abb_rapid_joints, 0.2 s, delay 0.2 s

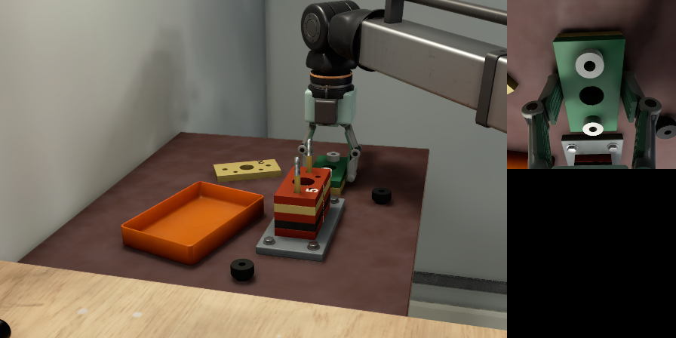R joints 43 94 198 198 0 -94 -134, 675 -581 17, 0 0 -100, -100 -2 0, 57. Torso joints 513. Base. Camera 490 371 399, 29 -89 -36, -95 -30 -3
MoveAbsJ [43.0,94.1,197.9,197.9,0.2,-94.1,-133.8], vmax, fine, tool0;
g_MoveTo 57.1;
Set_torso [513.2];
Set_base [0.0,0.0,0.0];

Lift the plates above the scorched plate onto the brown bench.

MoveAbsJ [42.9,95.0,197.9,197.9,0.2,-95.1,-133.8], vmax, fine, tool0;
g_MoveTo 67.8;
Set_base [0.0,0.1,0.0];
